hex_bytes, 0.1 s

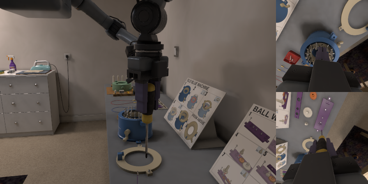R 25 151 491, 0 100 0, -74 0 -67, 30. L 26 313 981, 0 100 0, -72 0 -69, 3. Base. Camera 473, 0 23 97, 100 -1 0

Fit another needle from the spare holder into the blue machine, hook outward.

800800800800800800FFF80680782A800800800FFF800800800
